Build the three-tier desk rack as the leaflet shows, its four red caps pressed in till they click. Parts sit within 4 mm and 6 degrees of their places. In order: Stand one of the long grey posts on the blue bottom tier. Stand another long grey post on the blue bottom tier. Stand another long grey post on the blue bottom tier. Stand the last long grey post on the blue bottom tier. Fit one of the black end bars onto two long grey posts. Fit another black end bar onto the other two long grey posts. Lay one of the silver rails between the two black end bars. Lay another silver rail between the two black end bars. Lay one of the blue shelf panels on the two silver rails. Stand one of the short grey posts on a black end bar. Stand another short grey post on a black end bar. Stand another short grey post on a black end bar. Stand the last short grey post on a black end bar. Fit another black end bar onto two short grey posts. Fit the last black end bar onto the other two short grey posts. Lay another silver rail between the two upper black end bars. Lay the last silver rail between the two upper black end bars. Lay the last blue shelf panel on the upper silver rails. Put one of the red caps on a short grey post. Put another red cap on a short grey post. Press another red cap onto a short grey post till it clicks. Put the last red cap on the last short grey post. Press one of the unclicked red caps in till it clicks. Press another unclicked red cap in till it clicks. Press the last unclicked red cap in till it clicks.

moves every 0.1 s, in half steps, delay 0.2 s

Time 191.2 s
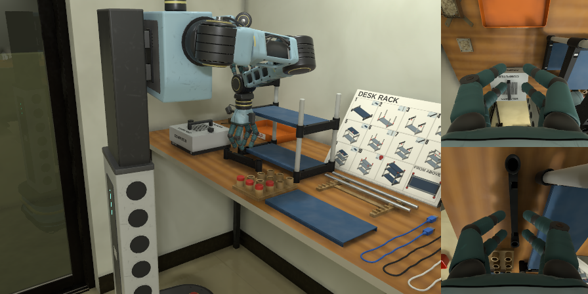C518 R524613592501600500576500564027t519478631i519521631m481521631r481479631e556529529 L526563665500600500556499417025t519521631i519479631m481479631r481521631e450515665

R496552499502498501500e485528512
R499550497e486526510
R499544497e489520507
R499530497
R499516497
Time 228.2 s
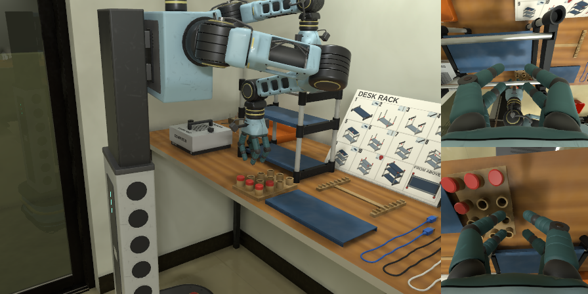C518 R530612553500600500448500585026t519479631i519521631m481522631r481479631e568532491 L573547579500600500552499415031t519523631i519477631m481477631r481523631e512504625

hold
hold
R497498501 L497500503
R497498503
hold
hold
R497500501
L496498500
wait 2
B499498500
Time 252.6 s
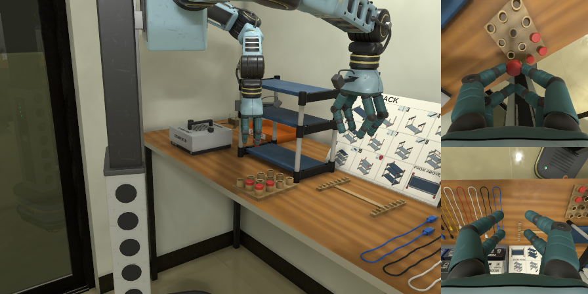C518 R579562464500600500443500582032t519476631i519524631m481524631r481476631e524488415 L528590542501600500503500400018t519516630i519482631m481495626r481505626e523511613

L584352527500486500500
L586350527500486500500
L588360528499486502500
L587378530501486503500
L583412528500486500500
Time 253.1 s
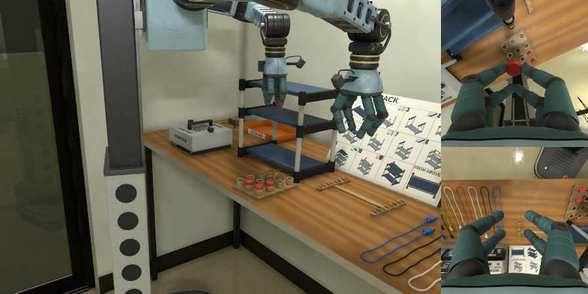C518 R579562464500600500443500582032t519476631i519524631m481524631r481476631e524488415 L545562547501600499513499401018t519516630i519482631m481495626r481505626e525496620

L574456525500488500500
L555488518500490500500
hold
L512502507t500476488i500541474m500525483r500475483
hold
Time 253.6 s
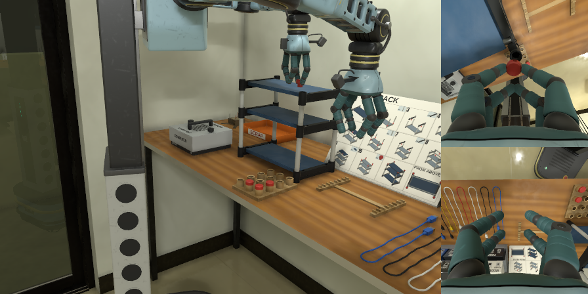C518 R579562464500600500443500582032t519476631i519524631m481524631r481476631e524488415 L560549552500600499521499402018t519516630i519482631m481495626r481505626e525489621

hold
hold
L499502502501500498500
L500506500503500499500
L503510497505500498500
L503510497505500498500i500540474m500524483r500476483
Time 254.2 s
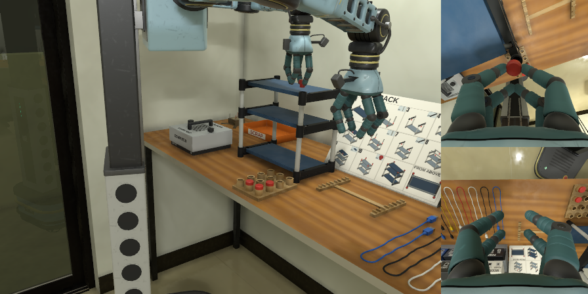C518 R579562464500600500443500582032t519476631i519524631m481524631r481476631e524488415 L561550552500600500522500402018t519516630i519482631m481495626r481505626e525489620

L503512497505500498500
L501512498505500498500
L500514500t500476489
L498514499
L498516499
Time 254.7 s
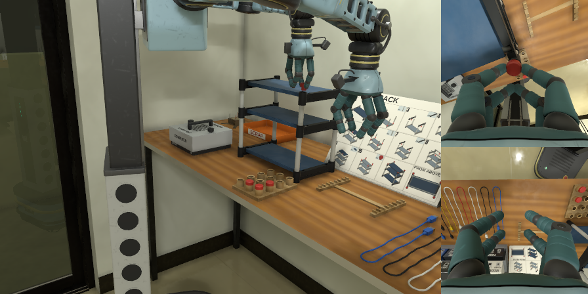C518 R579562464500600500443500582032t519476631i519524631m481524631r481476631e524488415 L562552551501600503522503402018t519516630i519482631m481495626r481505626e526489618

L497516501
L497518501
R497498501 L499518502i500539476m500524484r500476484
L499514502e501500496
L497514501
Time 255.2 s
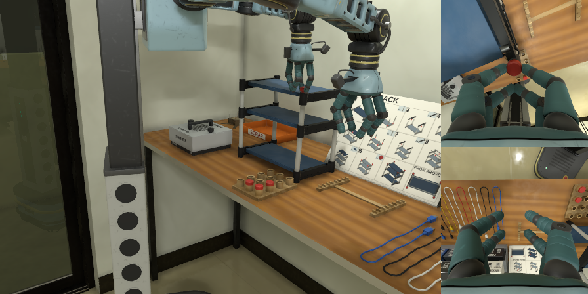C518 R579562464500600500443500582032t519476631i519524631m481524631r481476631e524488415 L562555551502600504522504402018t519516630i519482631m481495626r481505626e527491617

L497518503t500477489i500538476m500523484r500477485
L497522503
L499524504
L501500503500500500500t500474487m500524483r500476483
L500498504499500502500
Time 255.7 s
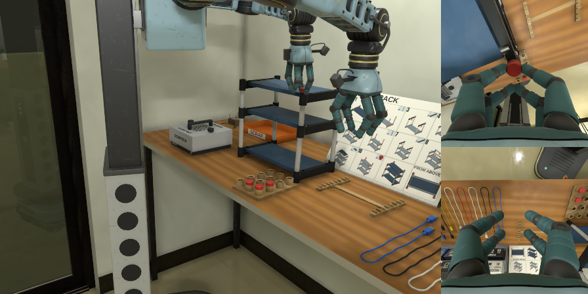C518 R579562464500600500443500582032t519476631i519524631m481524631r481476631e524487415 L562556551503600504522503402018t519516630i519483630m481495626r481505626e527491617

hold
hold
hold
hold
Lt500473486i500540474m500526481r500474481
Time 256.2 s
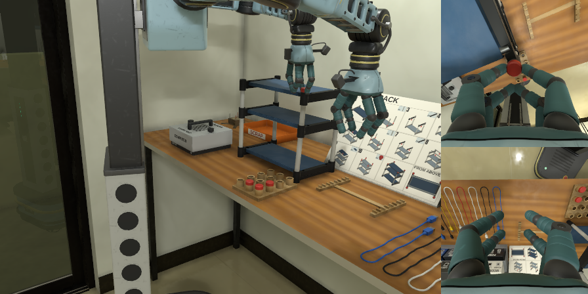C518 R579562464500600500443500582032t519476631i519524631m481524631r481476631e524487415 L563556551503600504522503402018t518516630i519483630m481495626r481505626e527490617

hold
Lt500479490i500533482m500521486r500479486
L497502503501500503500t500492497i500512496m500508496r500492496
L497500503t500501500i500499500m500499500r500501500
L497498503t500503500i500497500m500497500r500503500
L497494503t500505500i500496500m500495500r500505500
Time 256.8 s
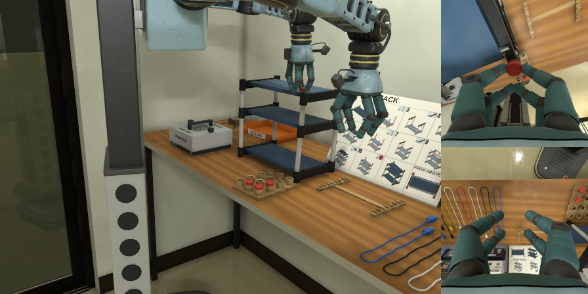C518 R579562464500600500443500582032t519476631i519524631m481524631r481476631e524487415 L563556551502600504521503402019t518517630i519482631m481495627r481506627e527490617

L494478500499500502500t500508501i500493500m500487502r500512502
L485464494499504504500t500507501m500486503r500514503
L455474477499512508500t500503501i500497500m500487503r500513503
L425502462499520515500m500491502r500509502
L412552455499524519500i500501500
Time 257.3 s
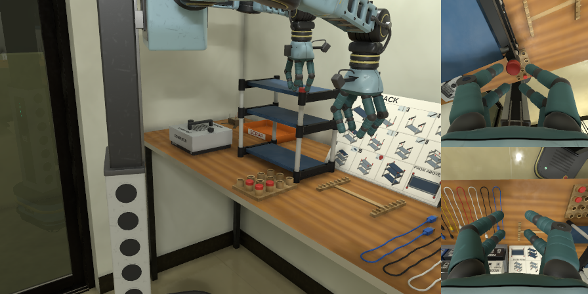C518 R579562464500600500443500582032t519476631i519524631m481524631r481476631e524487415 L562552550501600504521504402035t518525631i519474631m481482629r481518629e527489617

L412596455499524519500m500497501r500503501
L419626460499522519500
L423638461498520516500
L425642462496520516500
L425644462496520516500
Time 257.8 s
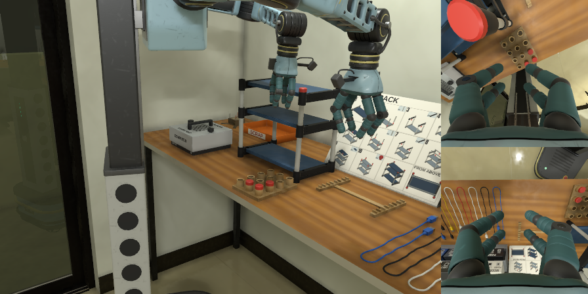C518 R579562464500600500443500582032t519476631i519524631m481524631r481476631e524487415 L546566542490599505505505400034t518525631i519475631m481476631r481525631e528495612

L424644464494520515500
L424644464494520515500
L428636465495520513500
L433626467495518513500
L446602474497514509500
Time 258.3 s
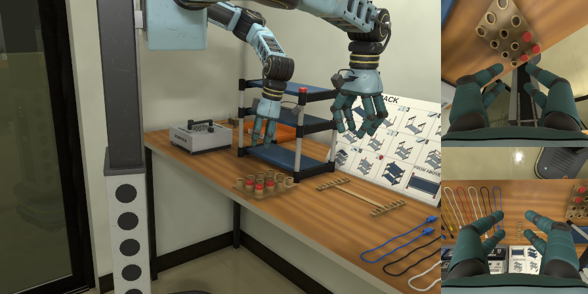C518 R579562464500600500443500582032t519476631i519524631m481524631r481476631e524487415 L532595534479598505491503400034t518525631i519475631m481475631r481525631e526511602

L458576480495510507500
L474544488
hold
hold
hold
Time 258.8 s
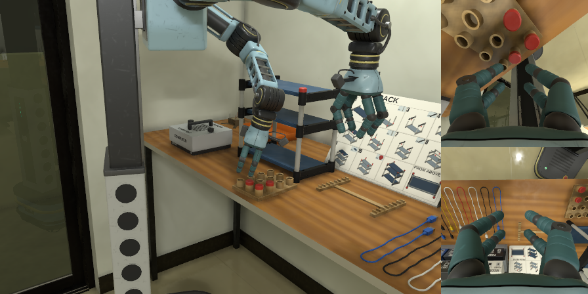C518 R579562464500600500443500582032t519476631i519524631m481524631r481476631e524487415 L523612529473596505483500401034t518525631i519475631m481475631r481525631e521523593

L497500501
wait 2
L495516502
L492534504
L490546503
L490548503
L492534504
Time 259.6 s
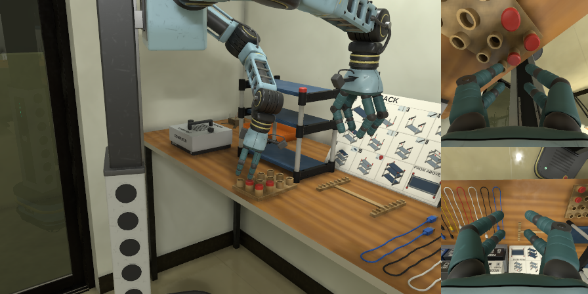C518 R579562464500600500443500582032t519476631i519524631m481524631r481476631e524487415 L522614529473596504483500401034t518525631i519475631m481475631r481525631e520524592

hold
hold
hold
hold
Lt500495500i500505500m500505500r500495500
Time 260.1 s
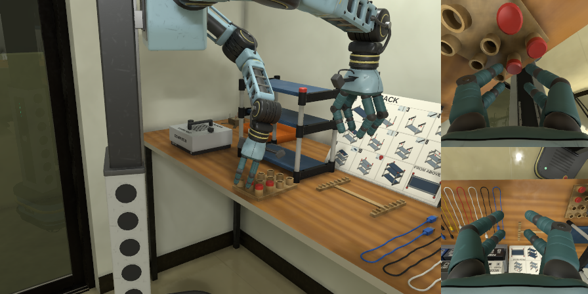C518 R579562464500600500443500582032t519476631i519524631m481524631r481476631e524487415 L521621529473596504483499401034t518525631i519475631m481475631r481525631e518527590

Lt500497500i500503500m500504500r500496500
Lt500488496i500518494m500518494r500482494
Lt500495500i500504500m500504500r500496500
Li500503501m500503501r500497501
Lt500503502i500497502m500499503r500501503
Lt500499500i500501500m500500501r500500501
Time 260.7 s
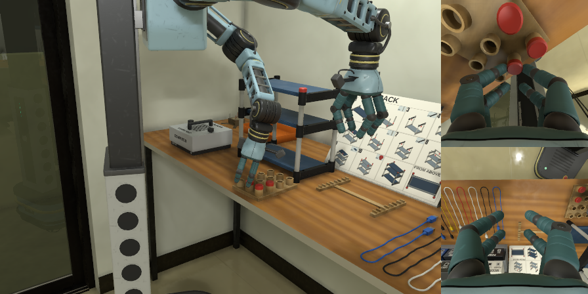C518 R579562464500600500443500582032t519476631i519524631m481524631r481476631e524487415 L521621529474596504483499401021t518518630i519482629m481486628r481514628e518527590

Lt500488495i500519493m500517493r500483493
Lt500475488i500535481m500532481r500468481
Lt500471484i500542473m500538473r500462473
L497498501t500473486i500540474m500528480r500472480
L497486501r500473481
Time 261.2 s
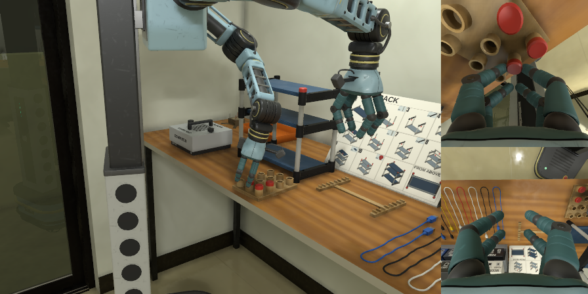C518 R579562464500600500443500582032t519476631i519524631m481524631r481476631e524487415 L521621529474596504483499401018t518517630i519482631m481495627r481506627e518527590

L497470503t500475487m500527481
L498450510m500526481r500474481
L498434523
L498418552
L497404584t501475488i500539475r500474482
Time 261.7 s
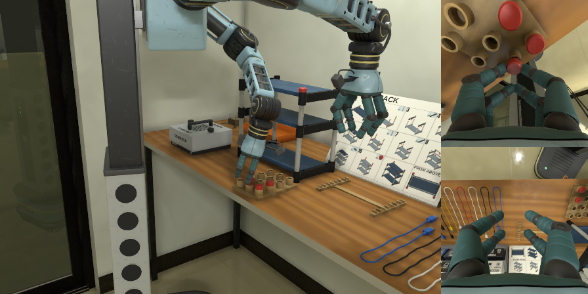C518 R579562464500600500443500582032t519476631i519524631m481524631r481476631e524487415 L521617530474596504483500401017t518516629i519482631m481495627r481505627e519525592

L498396610
L496392622
L496390626
L495390628t500476488m500525482r500475482
L495390628i500538476r500475483
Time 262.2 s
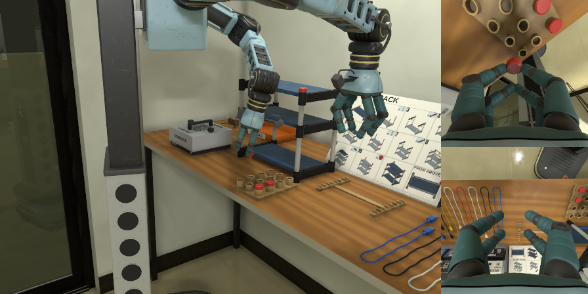C518 R579562464500600500443500582032t519476631i519524631m481524631r481476631e524487415 L521599545474597503483499401017t519516629i519482631m481495627r481505627e522514611

L495388628t499476489m500525483
L495388628
L495390630
L495390630
L495390628t501477489i500537478m500524484r500476484
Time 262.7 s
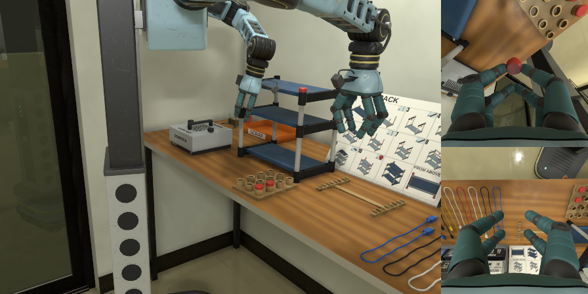C518 R579562464500600500443500582032t519476631i519524631m481524631r481476631e524487415 L521578569475597503483499401017t518516630i519482631m481495627r481505627e513498636

L495390628
L495394628t501478490i500536479m500523485r500477485
L495410630
L494432626m500522485r500478486
L495464607t499479490i500535479
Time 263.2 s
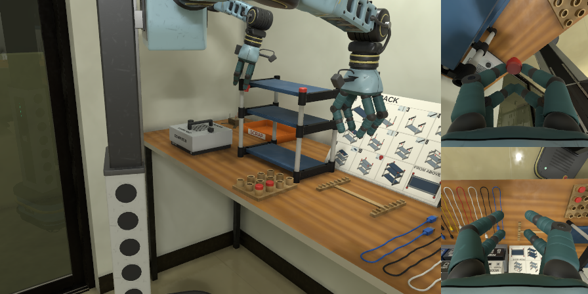C518 R579562464500600500443500582032t519476631i519524631m481524631r481476631e524487415 L521556594475597503483499401017t519516630i519482631m481495627r481505627e491486653

L495488583
L496502552m500522486
hold
hold
L497500503502500501500
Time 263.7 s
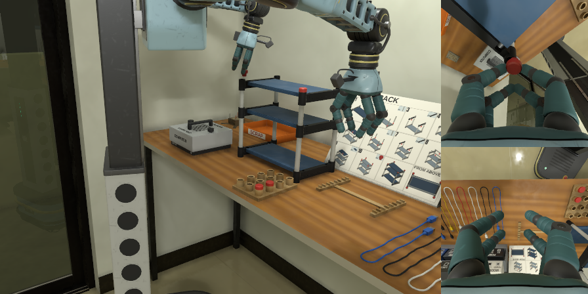C518 R579562464500600500443500582032t519476631i519524631m481524631r481476631e524487415 L520549614474596503483499401017t518516630i519482631m481495627r481505627e474484658

hold
hold
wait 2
L496502500501500498500
L492504499503500497500
L490508498505500493500
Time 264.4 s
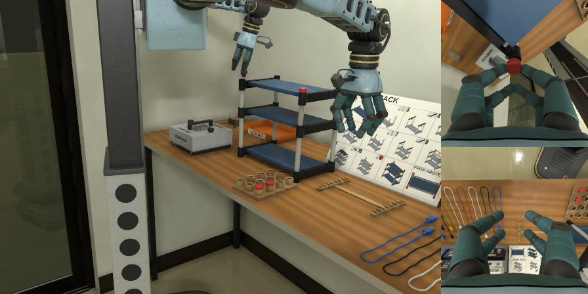C518 R579562464500600500443500582032t519476631i519524631m481524631r481476631e524487415 L520549615473596504483500401017t518516630i519482631m481495627r481505627e473485658

L488508498505500491500
L490510498505500493500
L492512499
L494514500
L496516500
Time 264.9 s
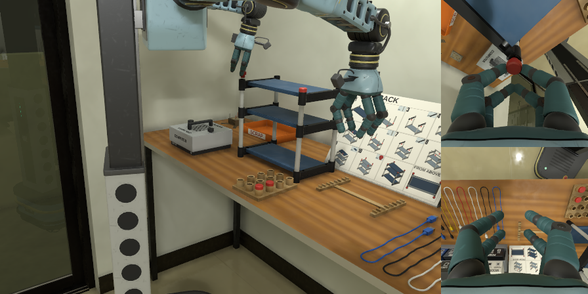C518 R579562464500600500443500582032t519476631i519524631m481524631r481476631e524487415 L518550615477597507483503402017t518516630i519482631m481495627r481505627e472485658

L496516500
L496516500e504498501
L496514499e506498500
L498514499e506496502
hold
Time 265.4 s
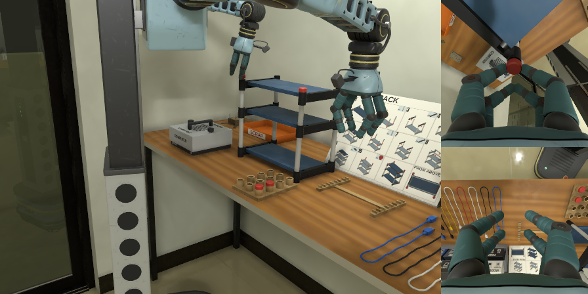C518 R579562464500600500443500582032t519476631i519524631m481524631r481476631e524487415 L518554615477597507483504402017t518516630i519482631m481495627r481505627e472486658

L497498501i499536478m500522485
L497498501
hold
hold
hold
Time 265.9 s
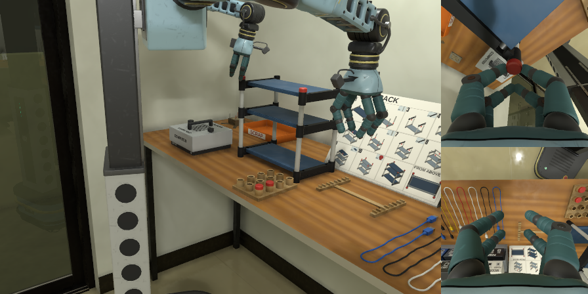C518 R579562464500600500443500582032t519476631i519524631m481524631r481476631e524487415 L518554615478597508483504402017t518516630i519482630m481495627r481505627e472485658

hold
L497498501t501484493i499529485m500517489r500483489
L497496501t500494498i500510496m500506497r500494497
L499494502t500501500i500499500m500499500r500501500
L500492500t500503500i500497500m500497500r500503500
L503476499t500505500i500495500m500495500r500505500
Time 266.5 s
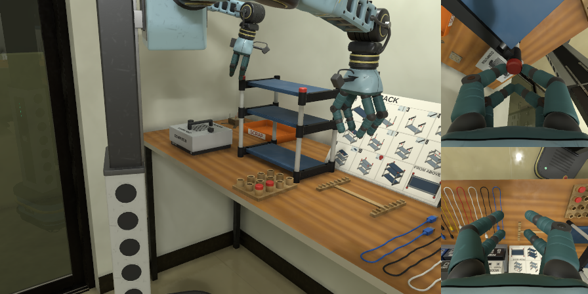C518 R579562464500600500443500582032t519476631i519524631m481524631r481476631e524487415 L518554615477597507483504402019t518517630i519482631m481494627r481506627e472485658

L507460492501498498500t500508500i500493500m500487502r500513502
L511450466503486497500t500507501m500486503r500514503
L513456435505472493500t500503501i500498500m500487503r500513503
L513494400508454490500r500508502
L514536375509440488500m500495501
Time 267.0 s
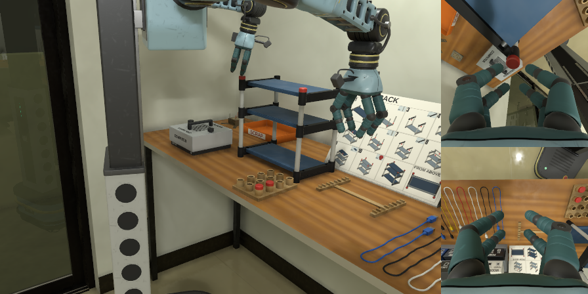C518 R579562464500600500443500582032t519476631i519524631m481524631r481476631e524487415 L519548613478597507486505401035t518525630i519474631m481482629r481518629e473484658

L514574362509432488500m500497501r500503501
L513594355507430488500
L512604357507430486500
L510608357506432485500
L508608356504432484500e612568398
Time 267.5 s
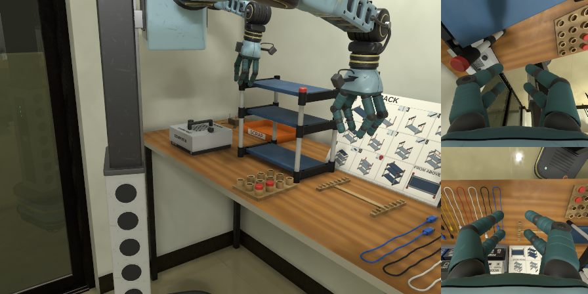C518 R579562464500600500443500582032t519476631i519524631m481524631r481476631e524487415 L523557589482598507527511404034t518525631i519475631m481476631r481524631e494485652

L510608357503430486500
L510608357501430485500
L509610359501430485500
L509610359501430485500
L511610359500430487500
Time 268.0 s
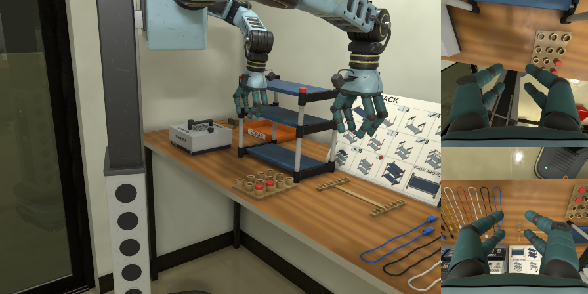C518 R579562464500600500443500582032t519476631i519524631m481524631r481476631e524487415 L526578561488599505567512427034t518525631i519475631m481475631r481525631e516499632

L511608359499430487500
L511608359499432487500
L509604365499434487500
L508596375498438489500
L506578398497448490500
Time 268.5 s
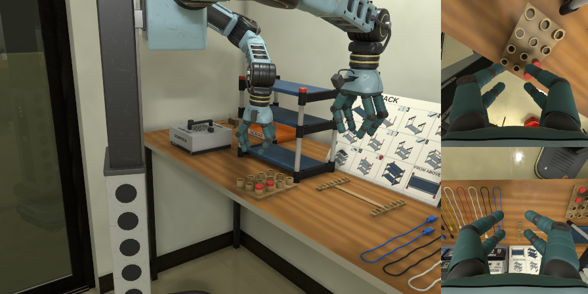C518 R579562464500600500443500582032t519476631i519524631m481524631r481476631e524487415 L529600533494600502594507466034t518525631i519475631m481475631r481525631e522517606

L504558425496462492500
L503536456498476495500
hold
hold
L498502499
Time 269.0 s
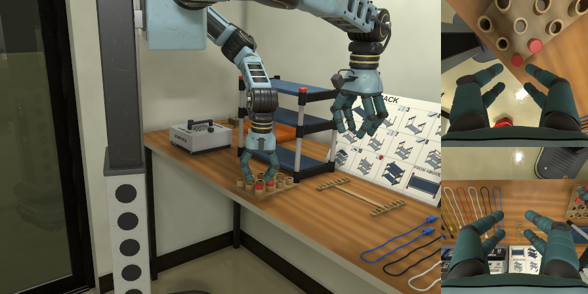C518 R579562464500600500443500582032t519476631i519524631m481524631r481476631e524487415 L531613516498600500600502494034t518525631i519475631m481475631r481525631e517528586

hold
hold
L501518503
L505534504
L505548504
L503548503
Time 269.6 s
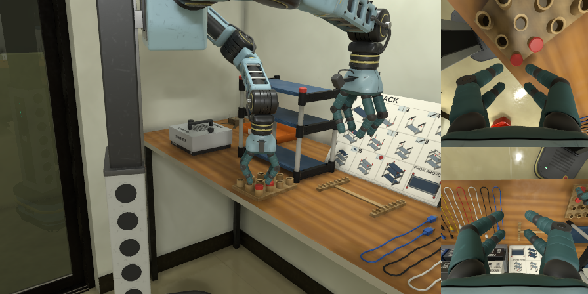C518 R579562464500600500443500582032t519476631i519524631m481524631r481476631e524487415 L531614515498600500600502496034t518525631i519475631m481475631r481525631e517528584

L501534503
hold
hold
L497502503
hold
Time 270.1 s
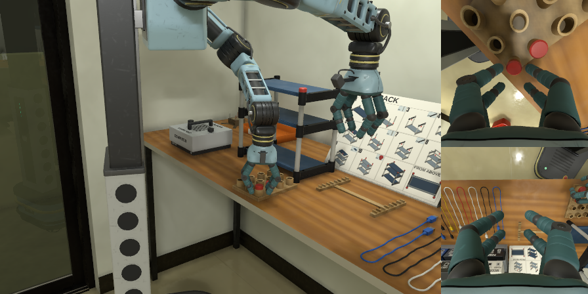C518 R579562464500600500443500582032t519476631i519524631m481524631r481476631e524487415 L532622516498600500600502495034t518525631i519475631m481475631r481525631e514531581

hold
Lt501494500i500505500m500506500r500494500
Lt501497499i500503499m500504499r500496499
Lt500488496i500518495m500519494r500481494
Lt500495500i500504500m500505500r500495500
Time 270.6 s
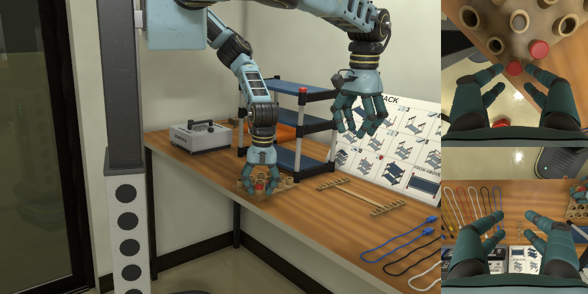C518 R579562464500600500443500582032t519476631i519524631m481524631r481476631e524487415 L532622516498600500600502495032t518524631i519475631m481476631r481524631e514531581

Lt500500501i500499501
Lt500503502i500496502m500499503r500501503
Lt500491497i500517494m500513495r500487495
Lt500478490i500534483m500531483r500469483
L497496501t500470484i500543472m500538472r500462472
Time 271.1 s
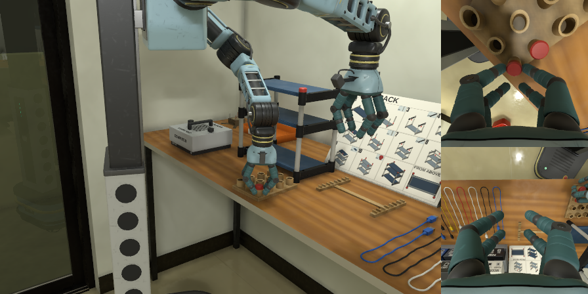C518 R579562464500600500443500582032t519476631i519524631m481524631r481476631e524487415 L532622516498600500600502495024t519519631i519479631m481485631r481516631e514531581

L497486501t500472485i500539474m500529478r500471478
L499470502t500473486m500528479r500472480
L502448505
L509426510i500540474
L524398522
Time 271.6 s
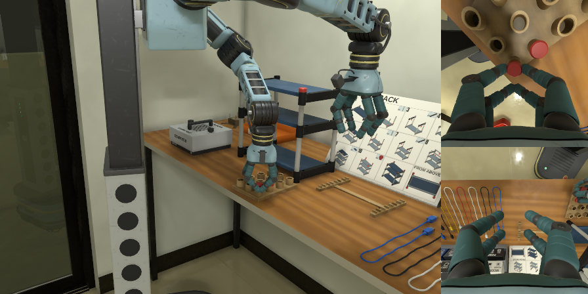C518 R579562464500600500443500582032t519476631i519524631m481524631r481476631e524487415 L532620516498600500600502495018t519516630i519483630m481495627r481505627e514531582

L540376536
L553358547501500498500
L559350554
L563346555
L563344555
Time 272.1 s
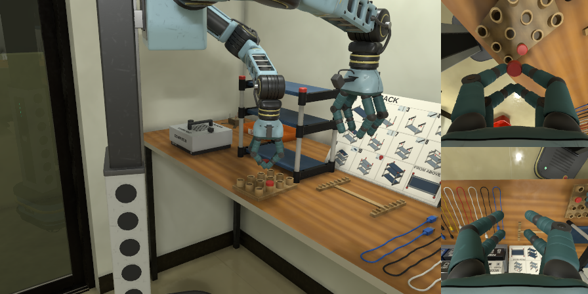C518 R579562464500600500443500582032t519476631i519524631m481524631r481476631e524487415 L538601520499600500600501496018t519517630i519483630m481495627r481505627e521523592

L563344555
L562344557
L562344557
L564346558
L571360562
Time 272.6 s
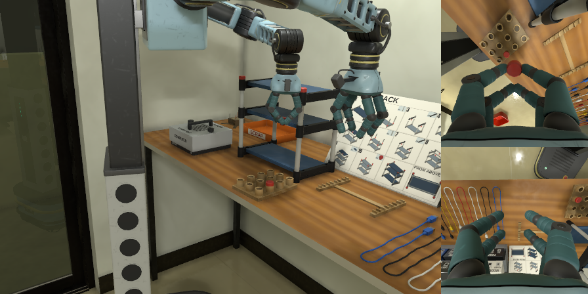C518 R579562464500600500443500582032t519476631i519524631m481524631r481476631e524487415 L550571531500600500600500496018t519517630i519483630m481495627r481505627e527508604

L582382573
L601424586
L615466598501502498500
L626498608
L629514611
